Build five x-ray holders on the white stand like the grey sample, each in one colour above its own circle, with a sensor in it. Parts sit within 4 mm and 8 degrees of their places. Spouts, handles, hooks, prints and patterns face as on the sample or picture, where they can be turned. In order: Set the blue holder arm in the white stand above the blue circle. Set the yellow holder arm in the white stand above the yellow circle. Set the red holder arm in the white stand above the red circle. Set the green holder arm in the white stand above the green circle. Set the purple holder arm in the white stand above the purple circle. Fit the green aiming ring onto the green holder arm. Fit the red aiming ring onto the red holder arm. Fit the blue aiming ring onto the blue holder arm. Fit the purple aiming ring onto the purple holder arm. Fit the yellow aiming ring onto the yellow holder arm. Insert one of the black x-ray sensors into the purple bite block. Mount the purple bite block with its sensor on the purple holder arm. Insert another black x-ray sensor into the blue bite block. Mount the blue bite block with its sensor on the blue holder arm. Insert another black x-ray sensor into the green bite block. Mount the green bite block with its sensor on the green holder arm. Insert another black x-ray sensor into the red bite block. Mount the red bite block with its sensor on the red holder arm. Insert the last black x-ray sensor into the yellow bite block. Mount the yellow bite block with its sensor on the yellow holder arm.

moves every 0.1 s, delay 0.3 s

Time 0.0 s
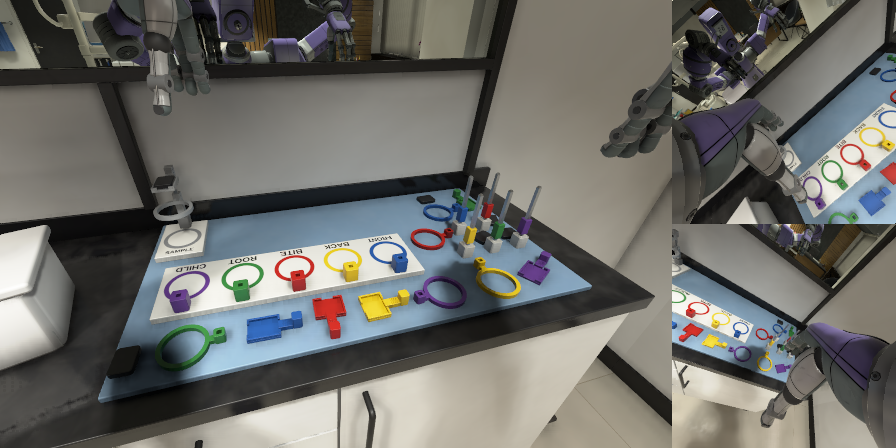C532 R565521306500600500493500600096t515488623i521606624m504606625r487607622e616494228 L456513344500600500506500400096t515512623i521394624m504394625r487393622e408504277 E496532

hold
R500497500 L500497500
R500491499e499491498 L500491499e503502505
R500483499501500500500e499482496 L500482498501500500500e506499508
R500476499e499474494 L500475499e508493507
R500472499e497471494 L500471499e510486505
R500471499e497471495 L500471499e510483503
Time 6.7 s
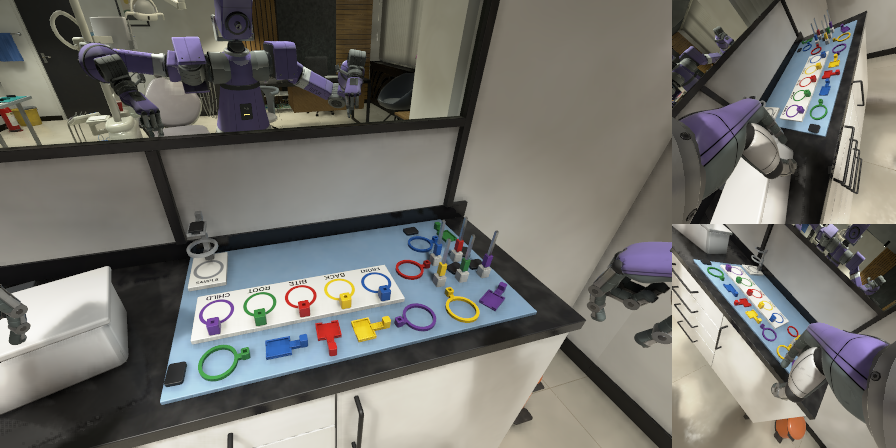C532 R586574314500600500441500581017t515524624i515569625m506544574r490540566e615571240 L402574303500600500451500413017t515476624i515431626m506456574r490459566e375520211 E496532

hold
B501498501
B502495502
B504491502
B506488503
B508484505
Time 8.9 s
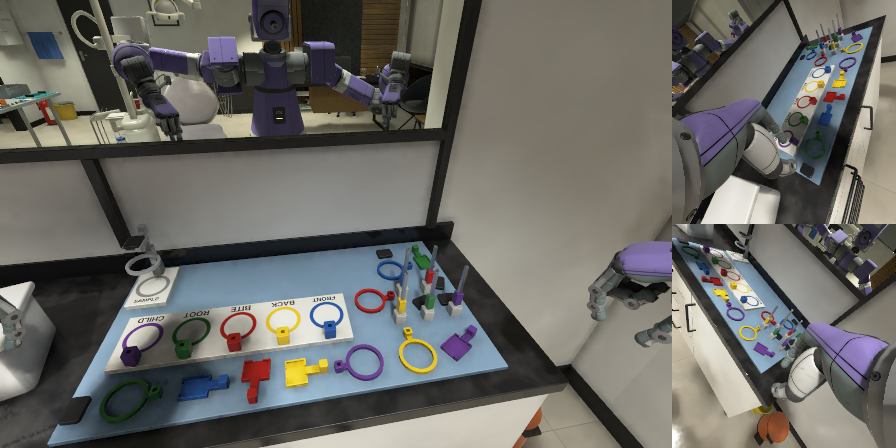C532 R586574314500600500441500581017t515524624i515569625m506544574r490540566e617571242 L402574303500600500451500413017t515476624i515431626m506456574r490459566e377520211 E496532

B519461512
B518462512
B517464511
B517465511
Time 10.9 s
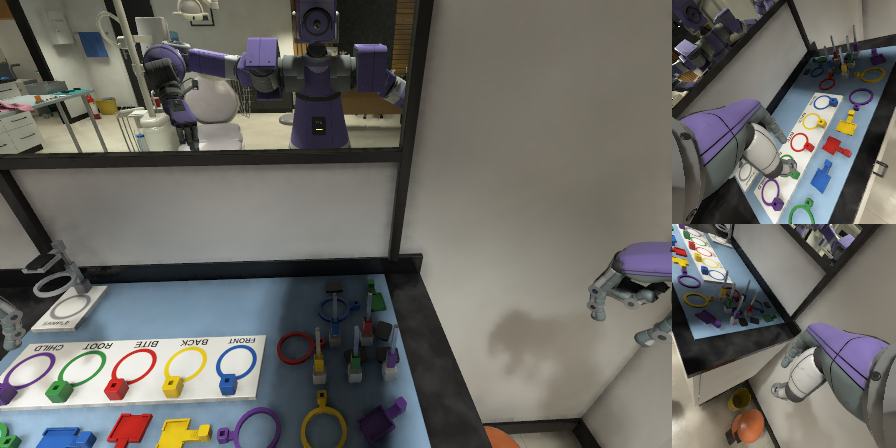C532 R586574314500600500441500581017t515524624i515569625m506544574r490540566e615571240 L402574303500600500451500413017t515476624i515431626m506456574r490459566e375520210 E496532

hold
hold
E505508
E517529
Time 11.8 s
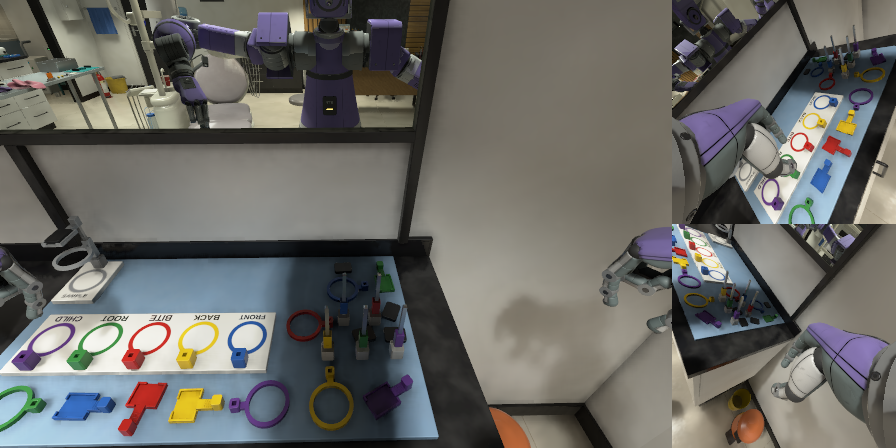C540 R593572309500600500447500585017t515524624i515569625m506544574r490540566e616568232 L407572311500600500445500417017t515476624i515431626m506456574r490459566e374518221 E501540

hold
hold
hold
hold
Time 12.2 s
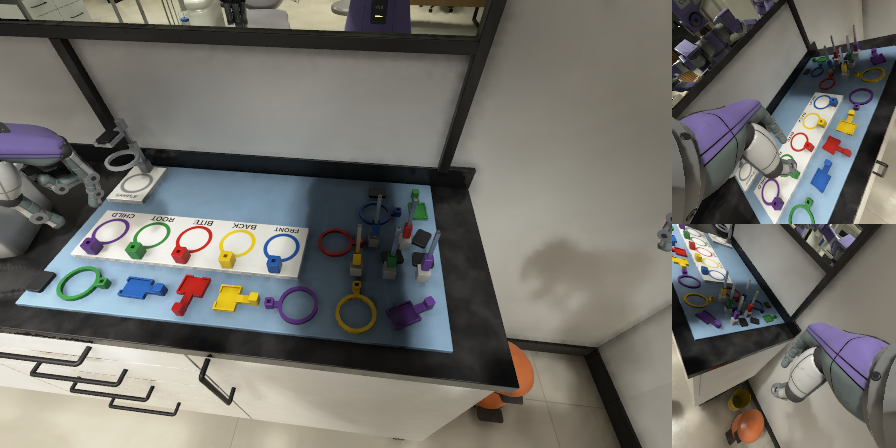C549 R599568302500600500455500589017t515524624i515569625m506544574r490540566e616565224 L415568321500600500437500422017t515476624i515431626m506456574r490459566e374515234 E506549

R499500501
R494499505500498501500
R485498511499495501500
R471497522499489502500
R460497530498486503500e508479533
R455496534498484504500e500487546
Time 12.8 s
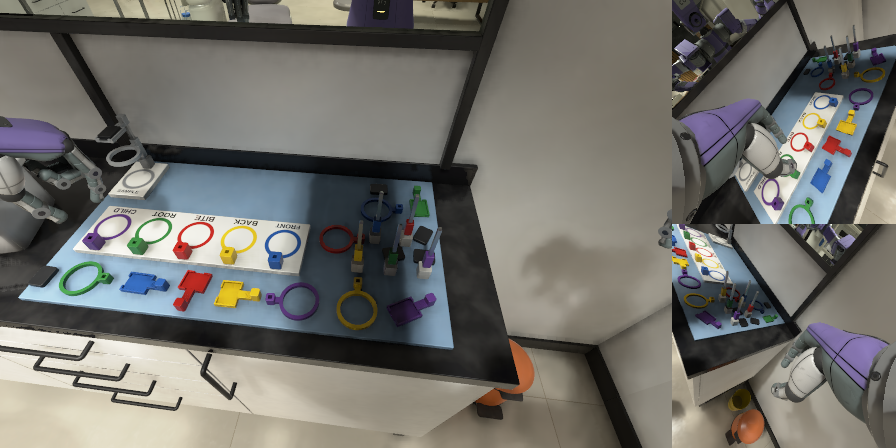C549 R598568303499600500453500588017t515524624i515569625m506544574r490540566e617563226 L415568321500600500437500422017t515476624i515431626m506456574r490459566e374515235 E506549

R452496536497483504500e489500558
R448496538497482504500e477508567
R446498539497481504500
R445497540497481504500
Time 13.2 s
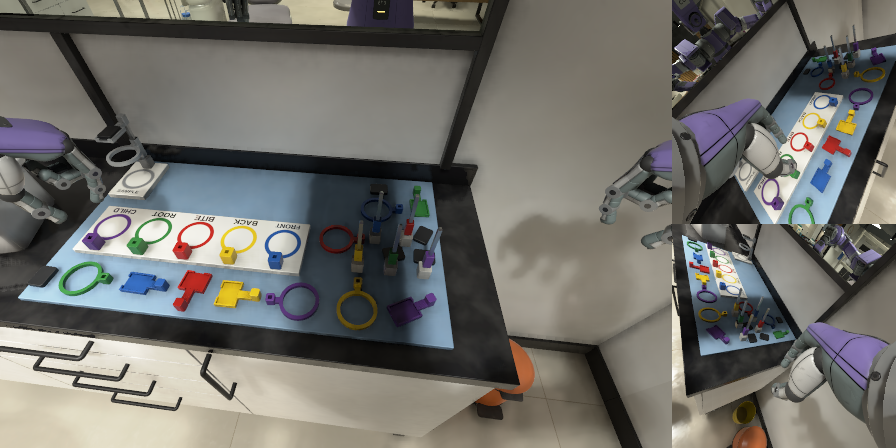C549 R584567313496600496439501579017t515524624i515569625m506544574r490540566e618557237 L415568321499600500437500422017t515476624i515431626m506456574r490459566e374514235 E506549

R446499539497481504500
R444502539496481503500
R444505538496481502500
R445511536496481502500
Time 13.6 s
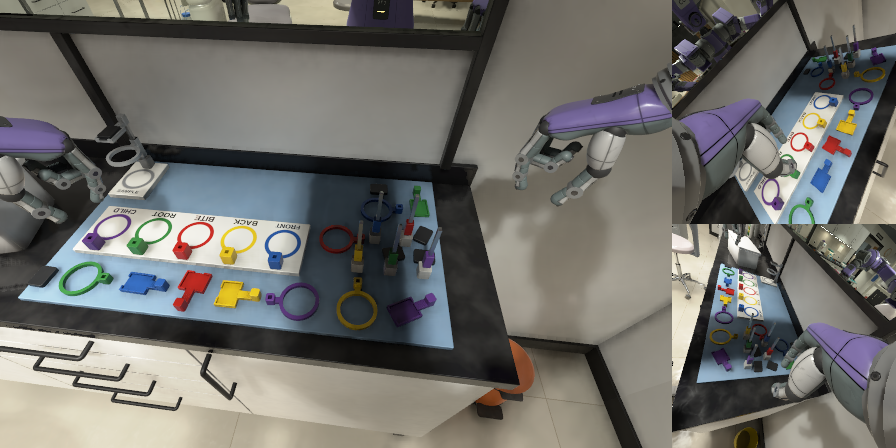C549 R560566330492599488419501558017t515524624i515569625m506544574r490540566e602560270 L415568321499600500437500422017t515476624i515431626m506456574r490459566e374515235 E506549

R446517534497481502500
R450529528497483502500
R455540520497485502500
R467550509498490501500
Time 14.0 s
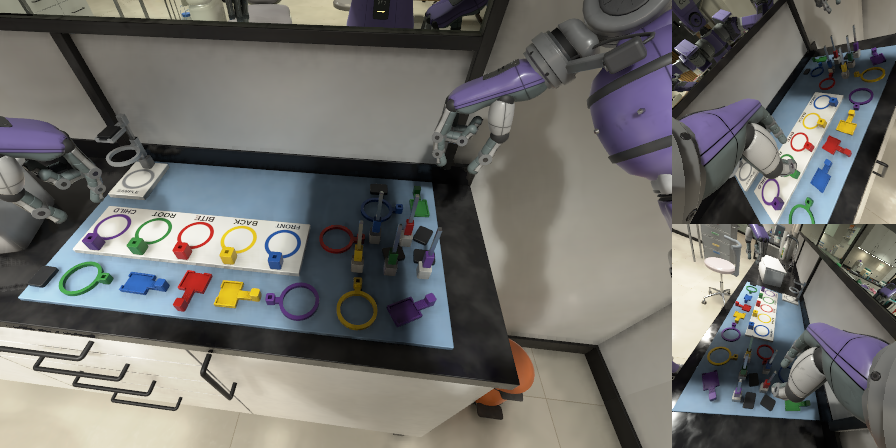C549 R537569345494598480406501533017t515524624i515569625m506544574r490540566e581555290 L415568321499600500437500422017t515476624i515431626m506456574r490459566e374515235 E506549

R478554500499494500500
R490546495500497500500
R496532494
R499515497
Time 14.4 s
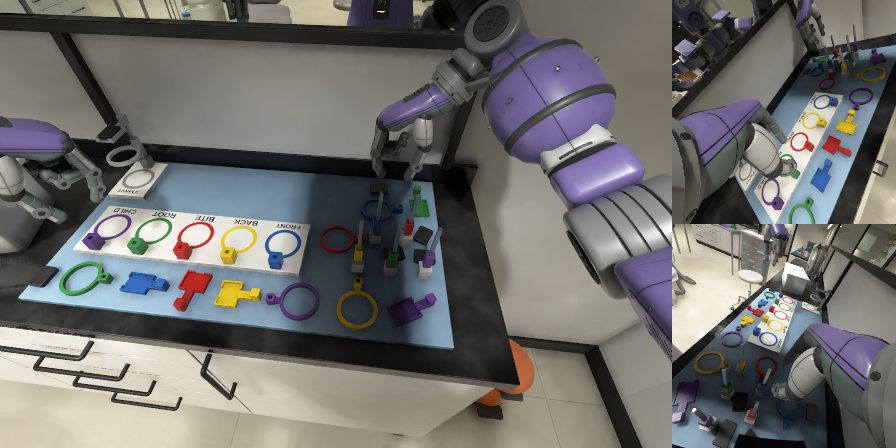C549 R521585352496597474401500515017t515524624i515569625m506544574r490540566e566557295 L415568321500600500437500422017t515476624i515431626m506456574r490459566e374515235 E506549

R500506499
hold
hold
R499506499t500504500i500496500
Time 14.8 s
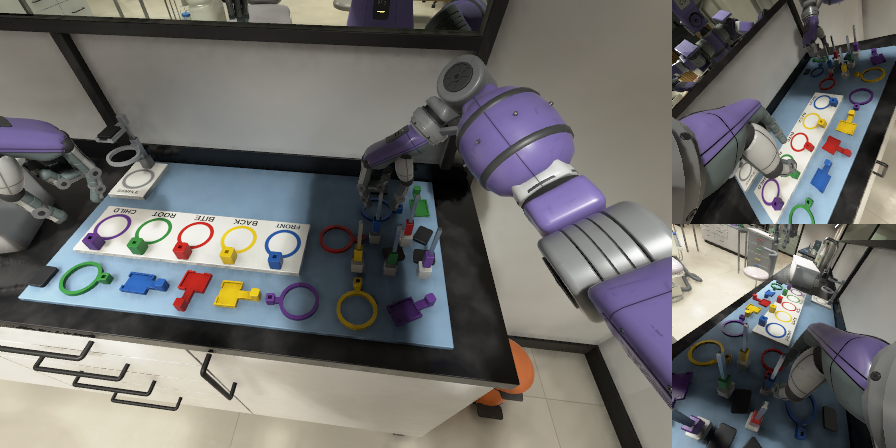C549 R519597350497597474401500513017t515524624i515569625m506544574r490540566e566561294 L415568321500600500437500422017t515476624i515431626m506456574r490459566e374515235 E506549

R498512498500501500500i500496499m500500499
R498519496t500501500i500498500m501500500
R499520495t500501500i500498500m501500500
R500517495t501505499i501494499m500500499r500500498
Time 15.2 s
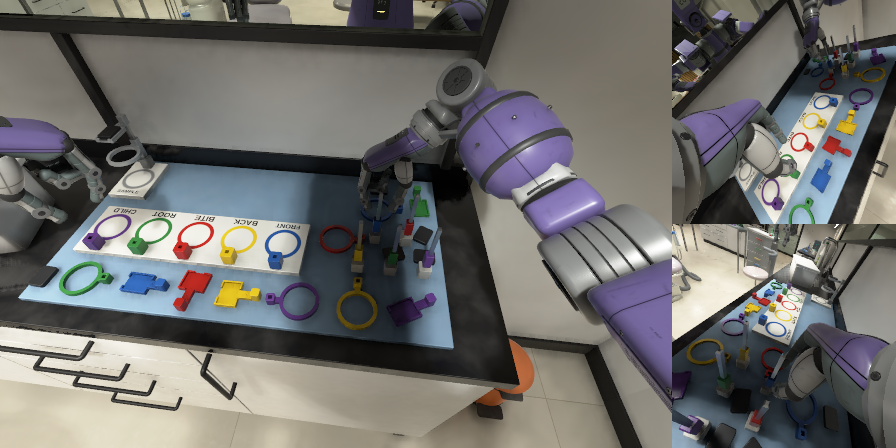C549 R518599350497597474401500513013t515527624i515566625m506544574r490540566e566563293 L415568321500600500437500422017t515476624i515431626m506456574r490459566e374515235 E506549

R500512497t500504500i500496500m499500500r500500501
R499506499t500504500i500497500r500500501
Ri500498501r500500501
Rt499503500i500496500m500500501
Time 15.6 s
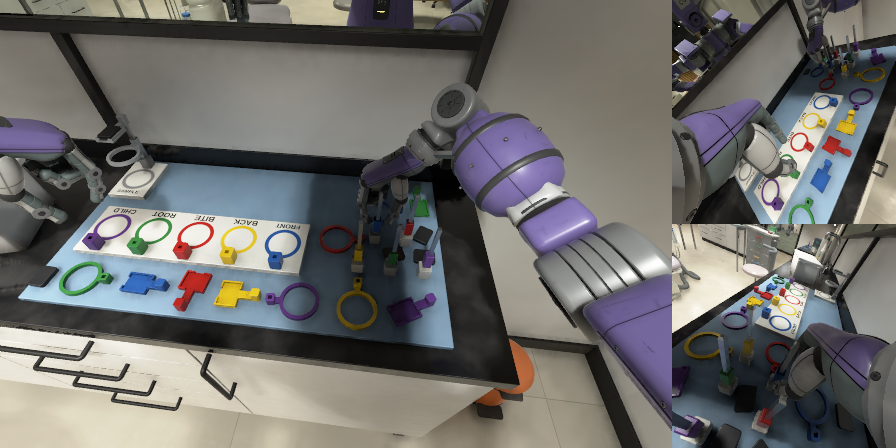C549 R518606348497597475401500514007t516531624i516562625m506544573r490540565e566566291 L415568321500600500437500422017t515476624i515431626m506456574r490459566e374515235 E506549

Rt499503500i500495500
Rt500504500i501495500
Rt501503499i501496499m500500499
Rt501508497i501491496m500500497r500500497
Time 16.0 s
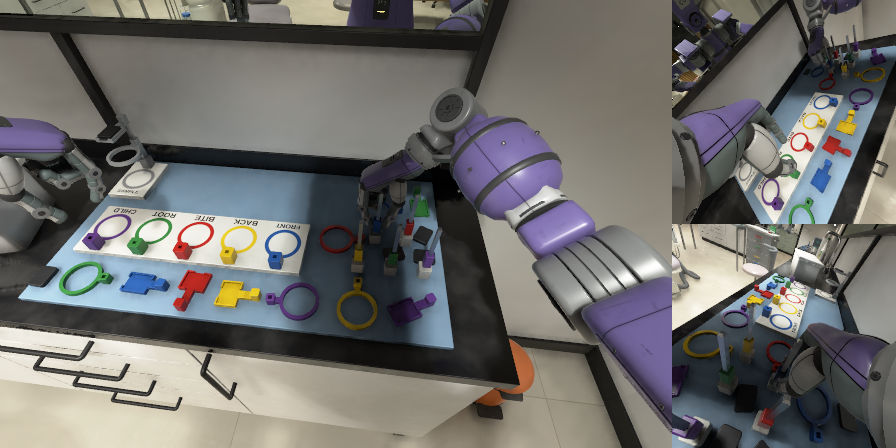C549 R518607348497597475401500514004t515533624i516560626m506543574r490540566e566567291 L415568321500600500437500422017t515476624i515431626m506456574r490459566e374515235 E506549

Rt502512496i502488495
R501499500m500500497r500500497
R501493500t501512496m500500497r500500497
R500485500m500500497r500500497
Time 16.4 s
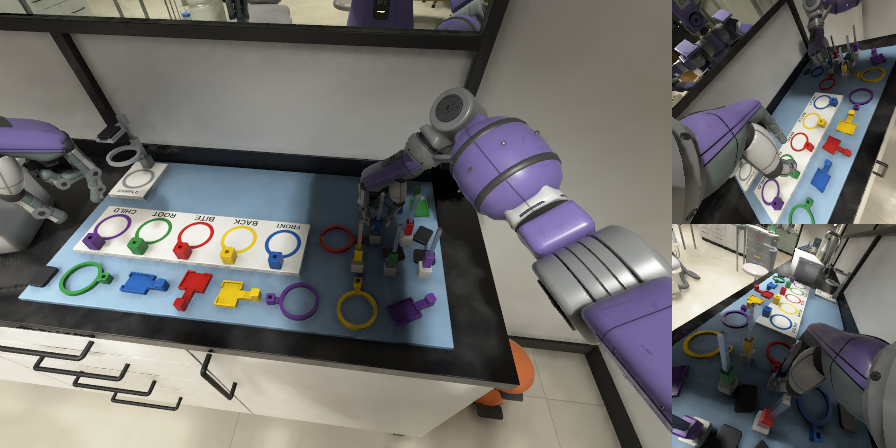C549 R518607348497597474401500514002t515533624i516558625m506544572r490540564e566567291 L415568321500600500437500422017t515476624i515431626m506456574r490459566e374515235 E506549

R500476500m500500497r500500497
R498471499500502500500
R490466496500511500500m500500497r500501497
R480466492500521500500
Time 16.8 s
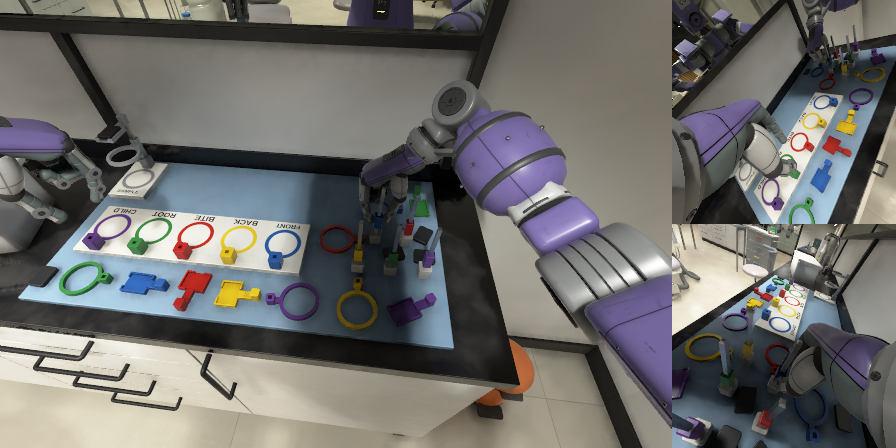C549 R518601348497597475401500514002t515534624i517558625m506544569r490540560e566565291 L415568321500600500437500422017t515476624i515431626m506456574r490459566e374515235 E506549

R472474488499528500500m500500497r500501498e512513488
R468483487499532501500
R467491487499533501500t502512497m500501497r500501499
R467494486500534501500
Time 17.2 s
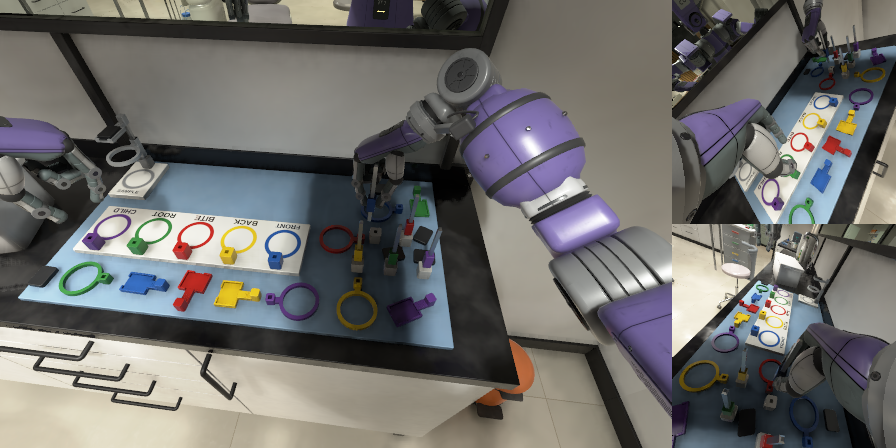C549 R511588345491597476407500538002t515534624i517558625m506544566r490541558e570567289 L415568321500600500437500422017t515476624i515431626m506456574r490459566e374515235 E506549

R467497486500533501500
R466499486500533501500r500501499
R467500487499533500500
R467502486499534500500e476506502
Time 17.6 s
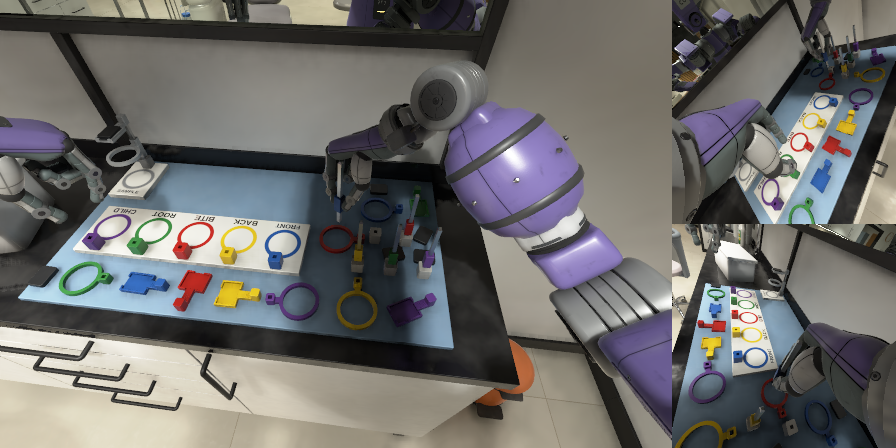C549 R497586340480597483435500576002t515534624i517558625m506545563r490542557e570574284 L415568321500600500437500422017t515476624i515431626m506456574r490459566e374515235 E506549

R466505486500534500500e473503504
R468507487501532500500e472499507
R470513488500529501500e469503503
R476518490500525501500e470507498
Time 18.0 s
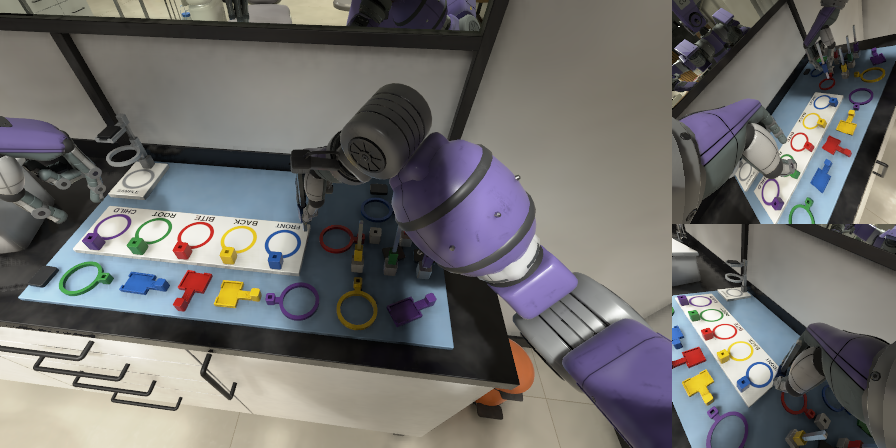C549 R483587335474596493476500597002t515534624i517558625m506545563r490543556e560578284 L415568321500600500437500422017t515476624i515431626m506456574r490459566e374515235 E506549

R485519494500515500500
R493515497500507500500
R499509500
R500504500500500500500
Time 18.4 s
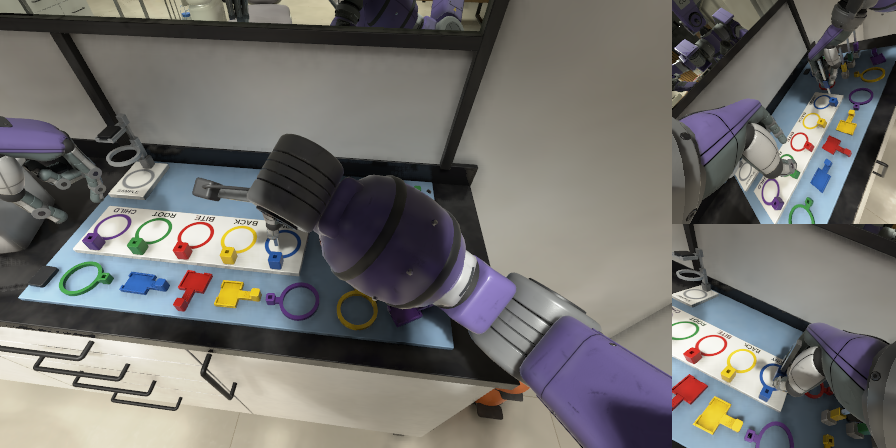C549 R474592331473596502509500600002t515534624i517558625m506545563r490543556e551579284 L415568321500600500437500422017t515476624i515431626m506456574r490459566e374514235 E506549

hold
hold
hold
R501500499
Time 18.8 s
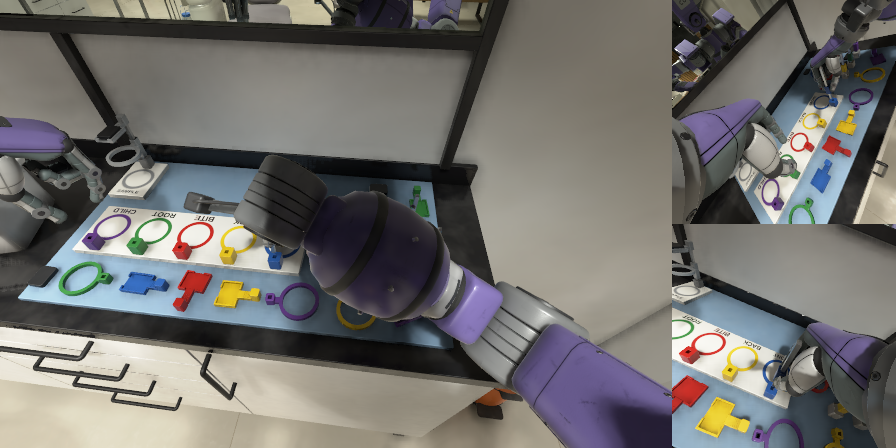C549 R473595331473596503512500599002t515534624i517558625m506545563r490543556e548581283 L415568321500600500437500422017t515476624i515431626m506456574r490459566e374514235 E506549

R501501498
R500503498
R500505499
R500505500
R500505500
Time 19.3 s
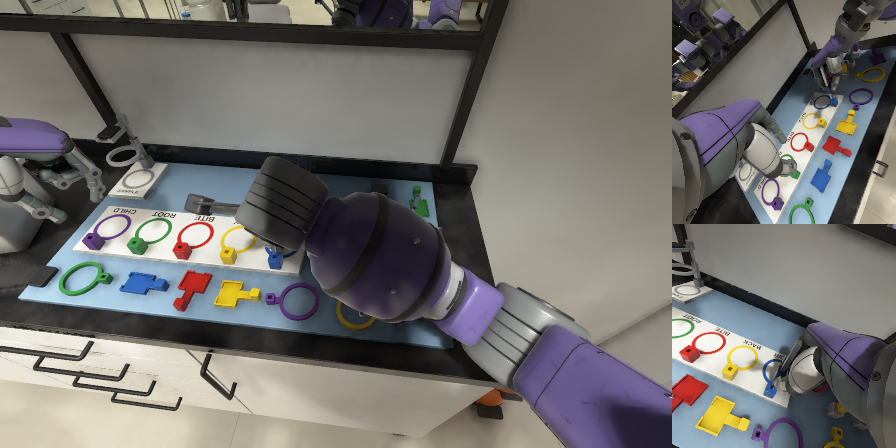C549 R473596330473596503512500599002t515534624i517558625m506545563r490543556e549581283 L415568321500600500437500422017t515476624i515431626m506456574r490459566e374514235 E506549

R500505500
R500506500
R500506500
R500506500
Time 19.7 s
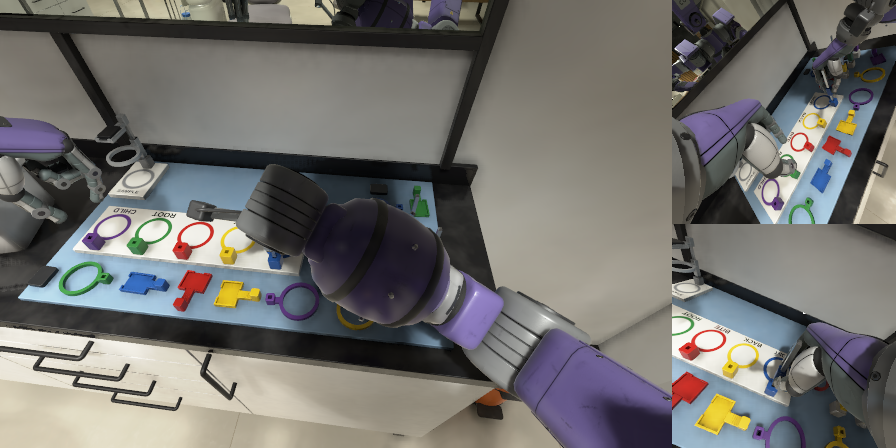C549 R473598330473596503512500599002t515534624i517558625m506545563r490543556e549582282 L415568321500600500437500422017t515476624i515431626m506456574r490459566e374514235 E506549

R500505500
R500505500
R500505500
R500506500
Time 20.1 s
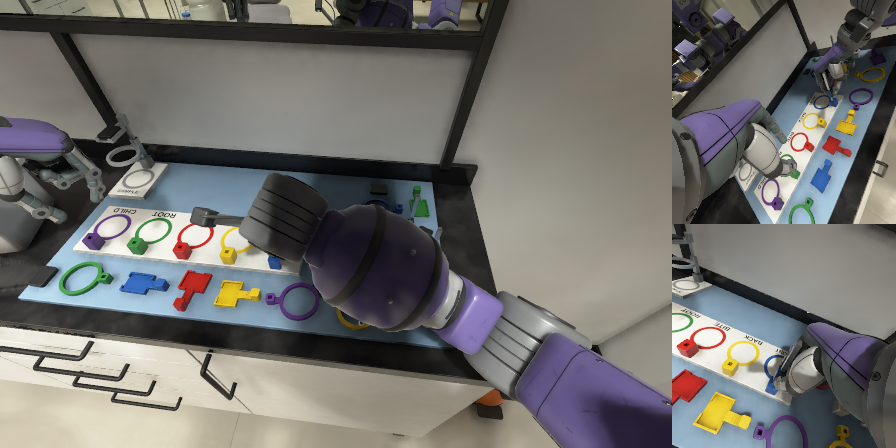C549 R473600330473596503512500599002t515534624i517558625m506545563r490543556e549583281 L415568321500600500437500422017t515476624i515431626m506456574r490459566e374514235 E506549

R500506500
R500505500
R500503500
Rt503512496
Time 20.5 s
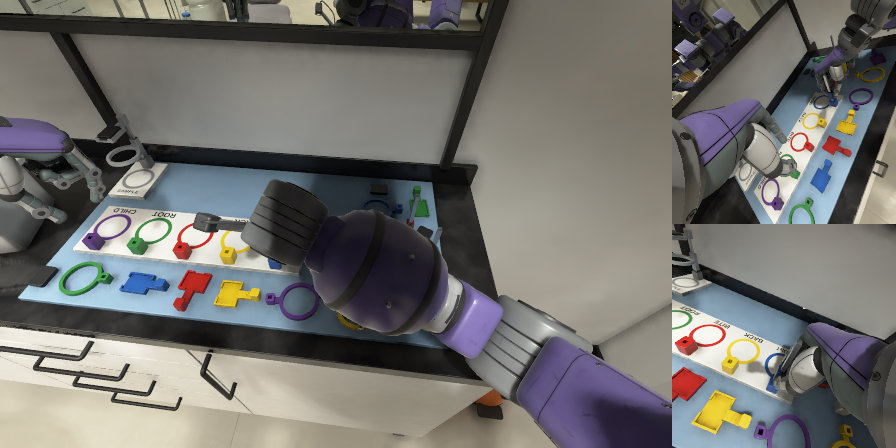C549 R473602330473596503512500599002t516534624i517558625m506545563r490543556e550584280 L415568321500600500437500422017t515476624i515431626m506456574r490459566e374514235 E506549

hold
hold
R500501500t500506498i500494498
R500502500t499500500i500499500
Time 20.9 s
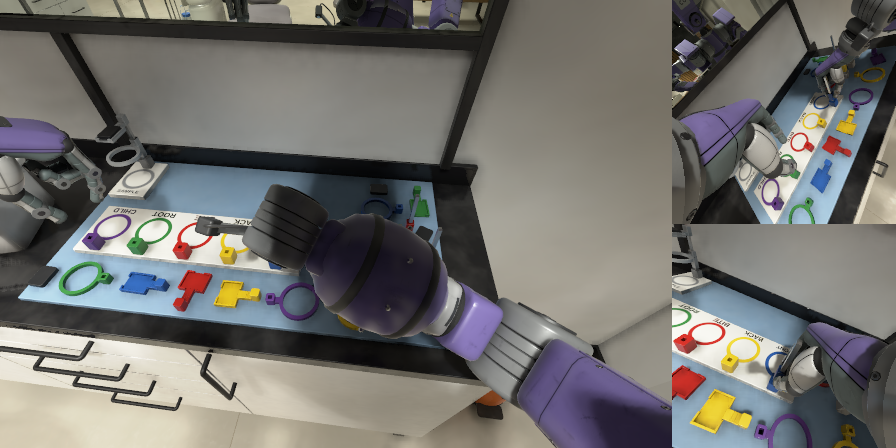C549 R473603330473596503512500599002t517534624i517558625m506545563r490543556e550584280 L415568321500600500437500422017t515476624i515431626m506456574r490459566e374514235 E506549

Rt499499500i500501500
Rt499498500i500502500 L501499500i500501500
Rt500498500i500502500 L504494501500499500500t500499500
R501500500t500497500i500503500 L511489502499498499500
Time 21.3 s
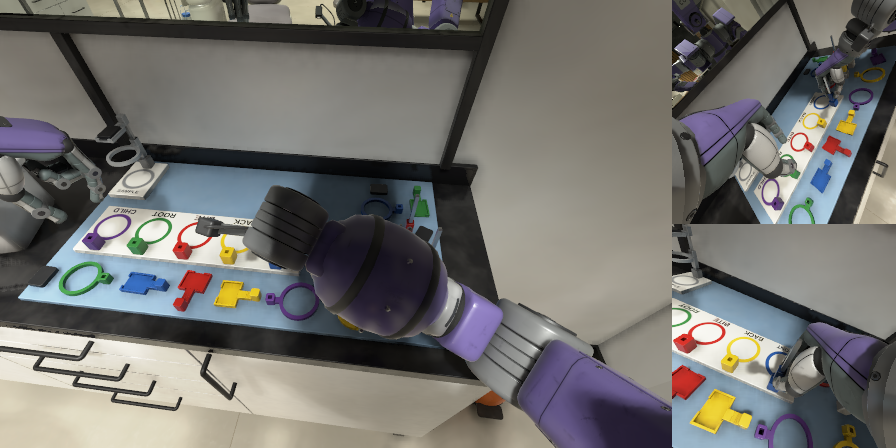C549 R473604330473596503512500599004t516533624i516559626m506545563r490543556e550584280 L415568321500600500437500422017t515476624i515431626m506456574r490459566e374515235 E506549

R502493500t500495500i500506500m500499504r500498504 L529491503498495498500
R505485499t499498500i499503500r500499505 L548497505498491497500
R514471498500499500500t499495500i499506500m500499508r500499505 L560506507497489496500
R525462496500498499500m500500505r500499506e522481515 L563511508497488495500
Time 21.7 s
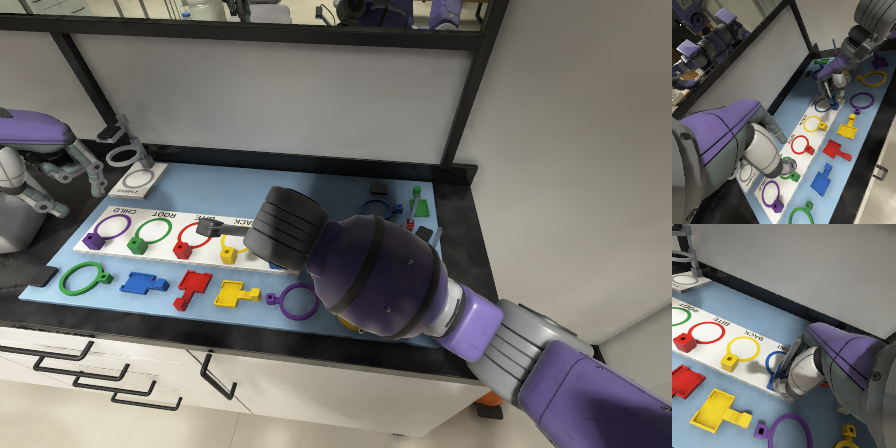C549 R473603330473596503512500599009t516529624i516563625m506544563r490543557e550584280 L421565322501600499440500420016t515475624i515431626m506456574r490459566e374516237 E506549

R538460493500496498500m500501504e543467521 L563515508498488494500
R550465490499494497500m500500502r500499504e554467514 L563517508498487494500
R559471487499492496500m500500502e557476500 L564519507498488495500
R560475486499492496500m500500502e555484489 L562519507498488495500
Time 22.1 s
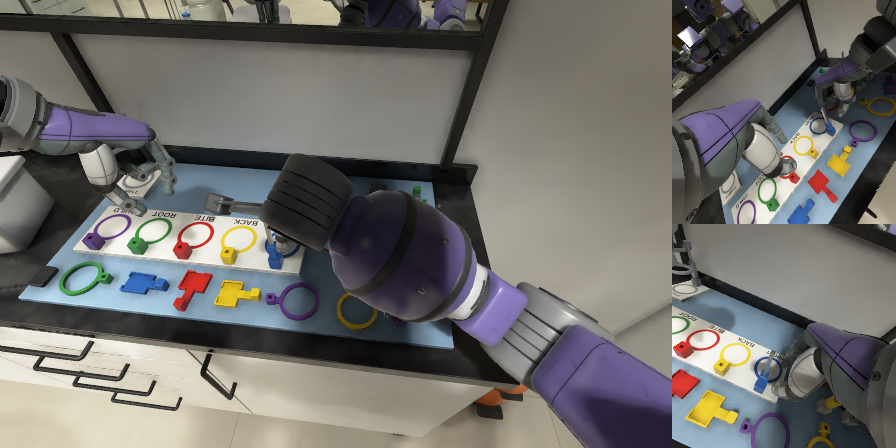C549 R482590328474597503509499600016t515525624i515569625m506544571r490541564e559577285 L446569325508600496453500412016t515475624i515431626m506456574r490459566e376532255 E506549

R562478486499492496500m500500502e556485481 L562521506498488495500e543541550
R563481485499491496500m500500502e558484474 L561523506499488495500e547537544
R563485485500491496500 L560524506499489495500
R564486485500491496500 L559527506499489495500
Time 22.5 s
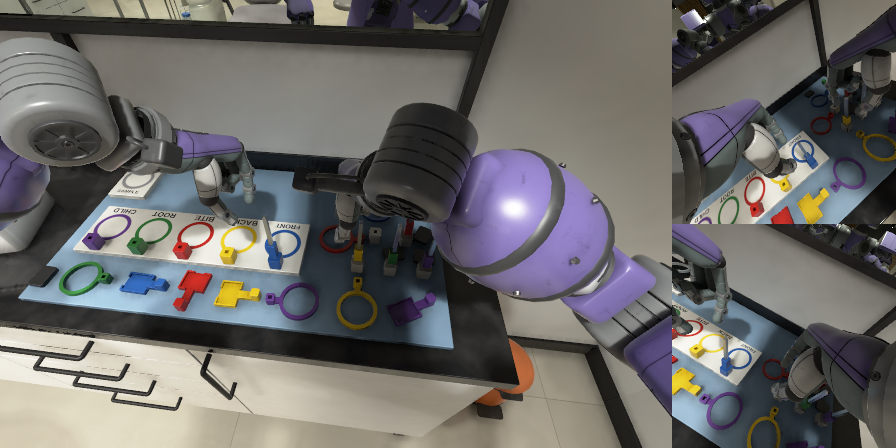C549 R507579323479598500498499600017t515524624i515569625m507544573r490540566e582569282 L472577328516599494469499405016t515475624i515431626m506456574r490459566e390552278 E506549

R564488485500491496500 L555530505500490495500
R563490485500491496500 L547531503500492496500
R565492485500491495500 L533528502500495498500
R565494484500491495500 L518521501
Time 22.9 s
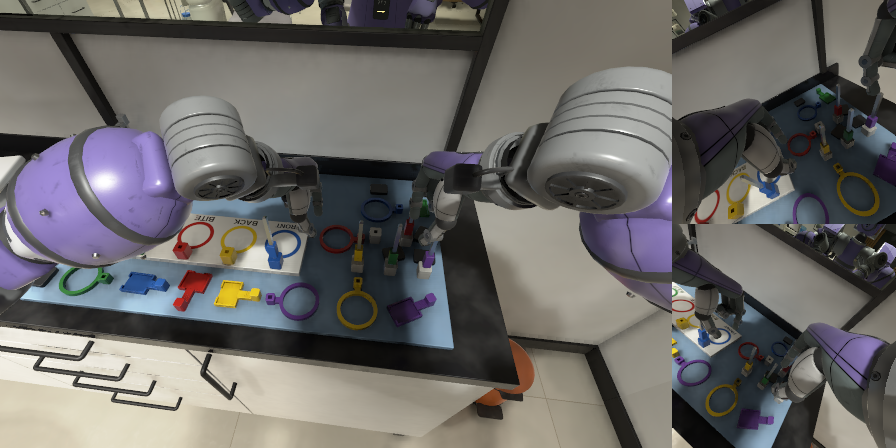C549 R533573316485599498485499599017t515524624i515569625m507543574r490540566e605561265 L496588330523597496484500401016t515475624i515431626m506456574r490459566e411566290 E506549

R564496485501491496500 L507511500501499499500
R561497485501491496500 L501504499
R559498486501492496500e508408435
R559499486501492496500e495411448
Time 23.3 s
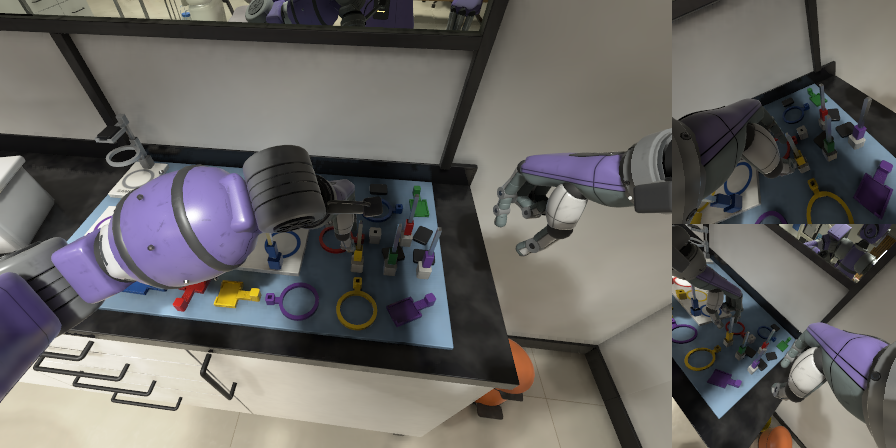C549 R560571310491600498472500596017t515524624i515569625m507543574r490540566e622544237 L505597331525597497489500401016t515475624i515431626m506456574r490459566e419573291 E506549

R561500487502492496500e488434459
R559501487502492497500e488464470
R548503489501494497500e493486480
R533503492501496498500
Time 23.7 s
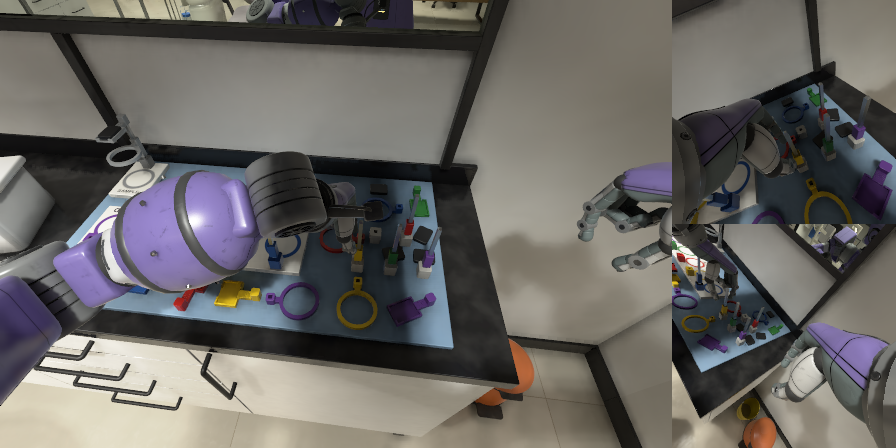C549 R584570305497600499461500592017t515524624i515569625m507543574r490540566e623511215 L506597331526597498489500401016t515475624i515431626m506456574r490459566e419573291 E506549

R517501495
R505502498
hold
hold
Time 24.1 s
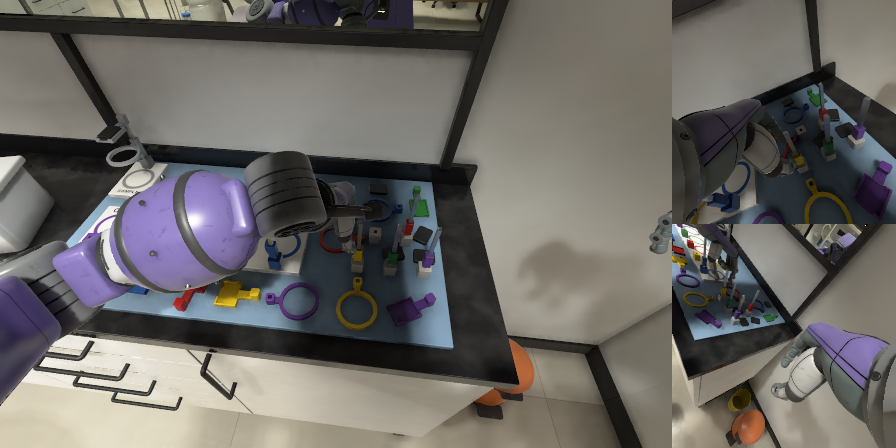C549 R599571301499600500456499590017t515524624i515569625m507543574r490540566e620507209 L505597331526597498489500401016t515475624i515431626m506456574r490459566e419573291 E506549

R500500500500499500500 L502506501500501500500i500502500
L504512501
L505518500500501500500t500495500i500506499m500500499r500500499
L505521500t500499501i500503500m500501500e502506496
L505518500t500496500i500505500e501505497
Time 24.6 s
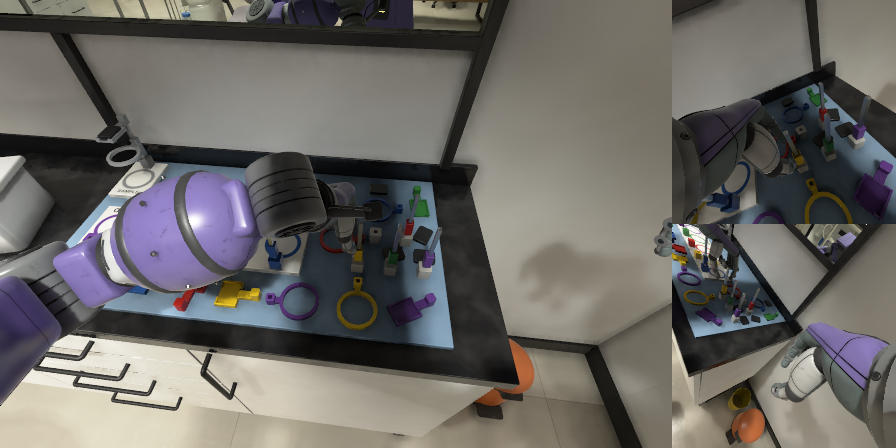C549 R599571301500600500455500589017t515524624i515569625m507543574r490540566e621508209 L506598331526597497488500401016t515475624i515432626m506456574r490459566e420574290 E506549

L503512500t500496500i500504500m500500501
L502506499t500495500i501505500r500500501
Lt500496500i501505500
Lt499496500i500505500
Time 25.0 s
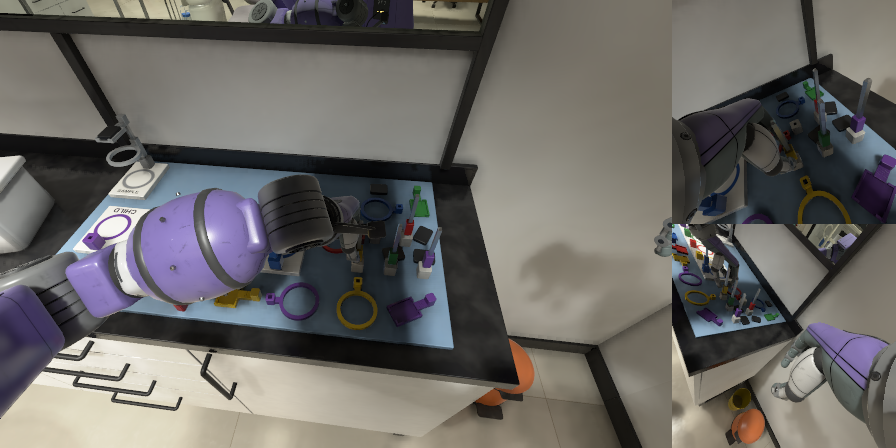C549 R599571301500600500455500589017t515524624i515569625m507543574r490540566e621508209 L508606331526597497488500401010t515472624i515437626m506457574r490459566e420576289 E506549

Li500501500
Lt500495498i500504498m500500499r500500499
Lt501491497i501509497m500500497r500500497
Lt502488496i502513495
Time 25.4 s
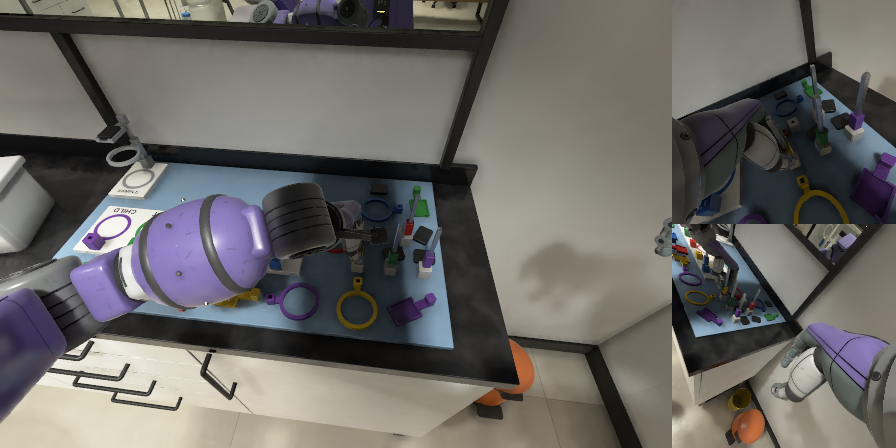C549 R599571301500600500455500589017t515524624i515569625m507543574r490540566e621508209 L508607331526597497488500401004t515468625i516441626m506457575r490459566e420576289 E506549

Lm500500497r500500497
L500498500t501488496m500500497r500500497
L500493500i502512496m500500497
L500485500m500500497r500500497
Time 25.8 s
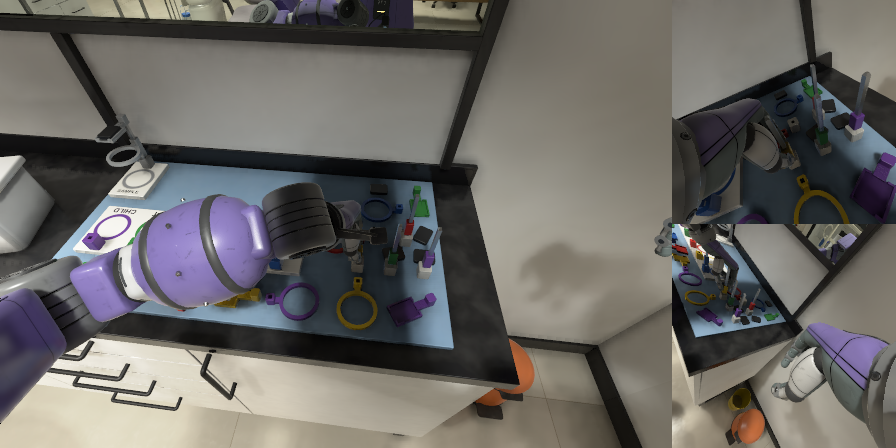C549 R599571301500600500455500589017t515524624i515569625m507543574r490540566e621508209 L508607331526597497488500401002t515466624i516442625m506456572r490459564e420576289 E506549

L499477501
L496470504m500500497r500499497
L481467513
L465466522m500500497r500499497
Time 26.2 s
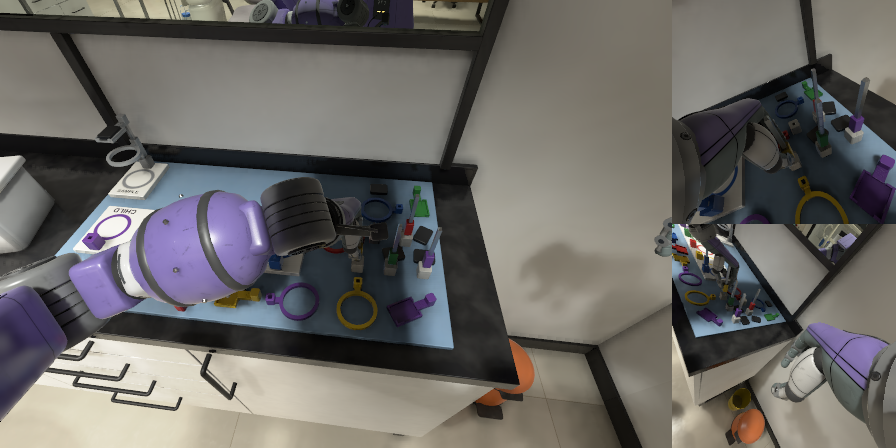C549 R599571301500600500455500589017t515524624i515569625m507543574r490540566e621508209 L508603331526597497488500401002t515466624i516442625m507456569r490459560e421575290 E506549

L451472524e461473494
L442479521t502488497m500500497r500499498
L437488513
L435496505
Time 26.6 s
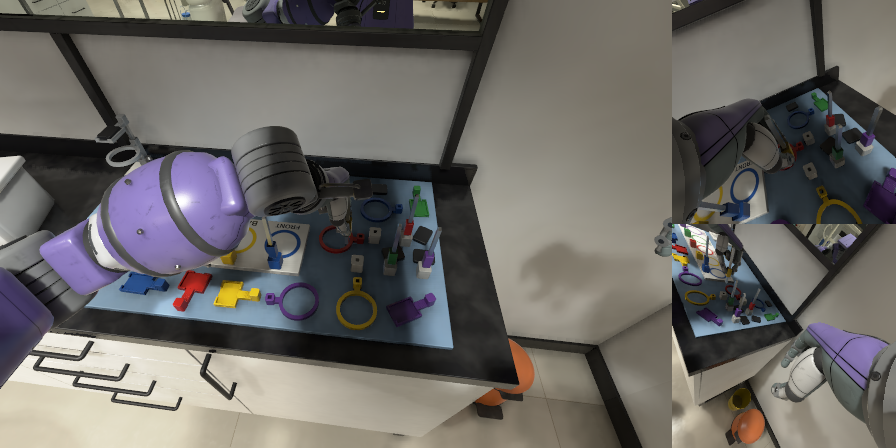C549 R599571301499600500455500589017t515524624i515569625m507543574r490540566e620508209 L498589337526597497488501401002t515466624i516442625m507456566r490458557e412566291 E506549

L435505496
L439512488
L445518483500499501500
L457520482
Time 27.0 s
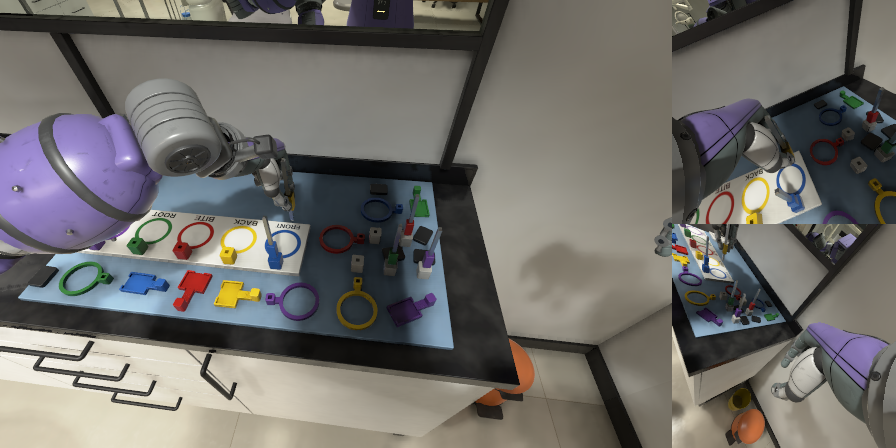C549 R599571301499600500455499589017t515524624i515569625m507543574r490540566e621508209 L473586341526597497488500401002t515466624i516442625m507456563r490457556e392557277 E506549

L471519486
L485514492
L494508496
hold
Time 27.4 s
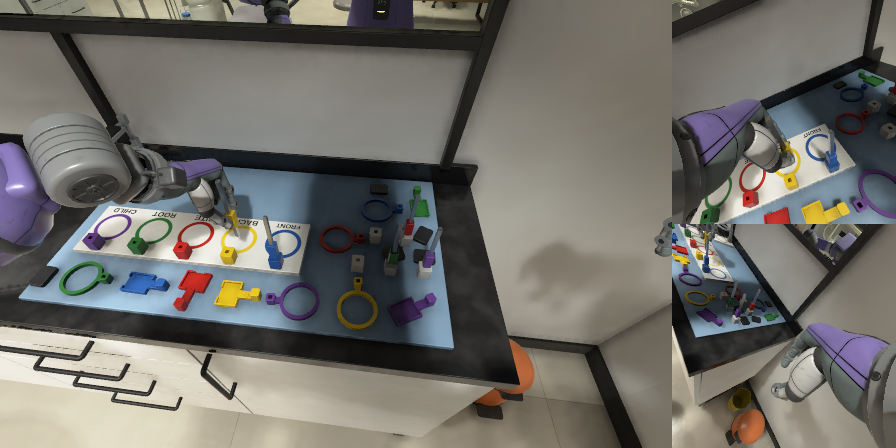C549 R599571301499600500455499589017t515524624i515569625m507543574r490540566e621508209 L452593335525597498489501401002t515466624i516442625m507456563r490457556e379546261 E506549

hold
hold
hold
L500501500
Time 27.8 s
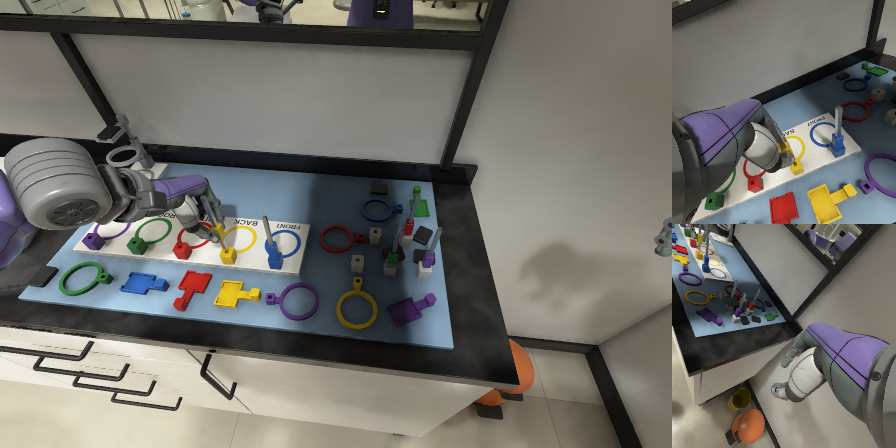C549 R599571301500600500455500589017t515524624i515569625m507543574r490540566e621508209 L450595333525597498489500401002t515466624i516442625m507456563r490457556e378545259 E506549

L500503500
L500504500
L500505500
L500505500
L500505500
L500505500
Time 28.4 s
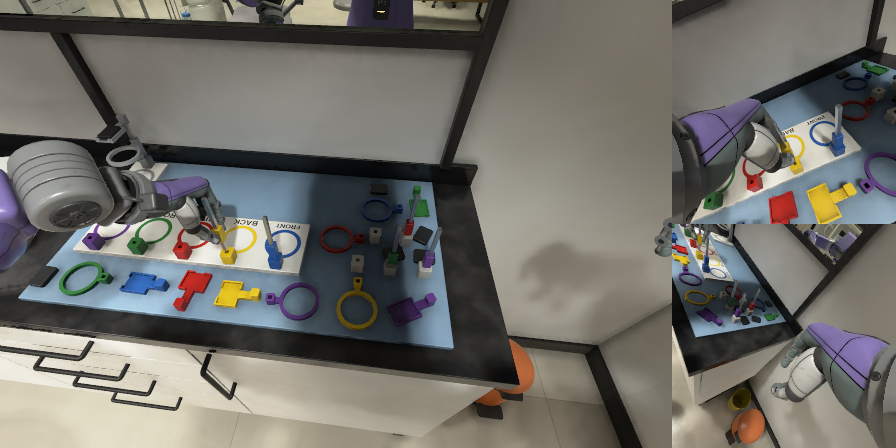C549 R599571301500600500455500589017t515524624i515569625m507543574r490540566e621508209 L450597333525597497489500401002t515466624i516442625m507456563r490457556e378545259 E506549

L500505500
L500506500
L500505500
L500505500
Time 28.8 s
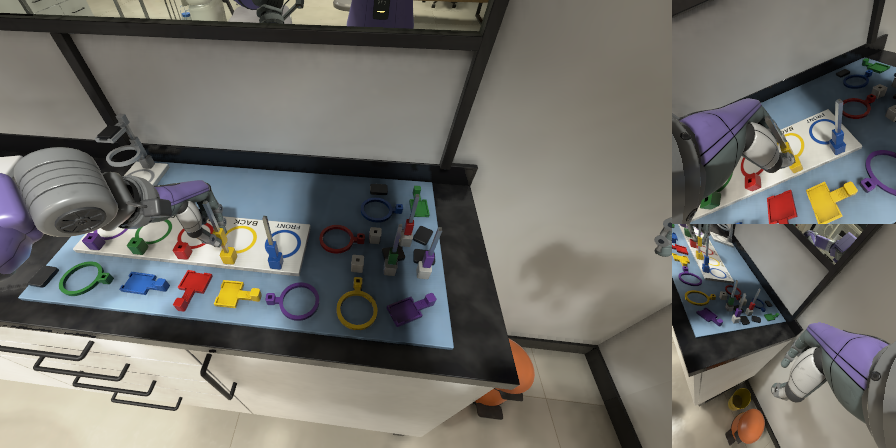C549 R599571301500600500455500589017t515524624i515569625m507543574r490540566e621508209 L450599333525597498489500401002t515466624i516442625m507456563r490457556e379546259 E506549

L500505500
L500505500
L500505500
L500505500
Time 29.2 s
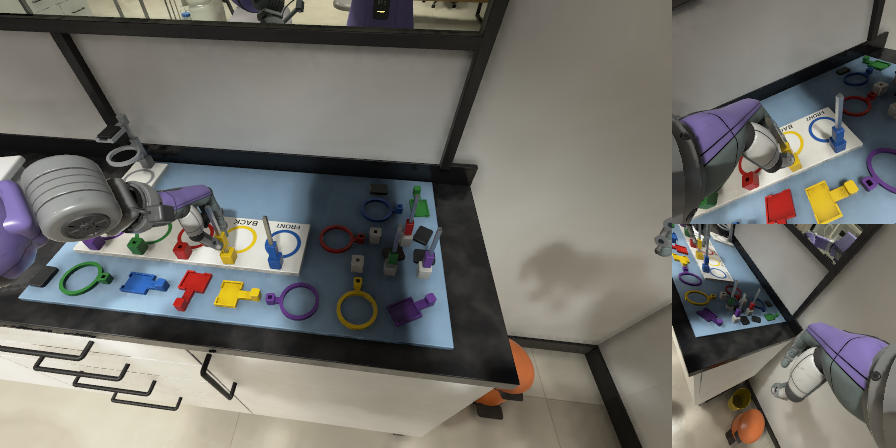C549 R599571301500600500455500589017t515524624i515569625m507543574r490540566e621508209 L450601333525597498489500401002t515466624i516442625m507456563r490457556e379547259 E506549

L500505500
hold
hold
hold
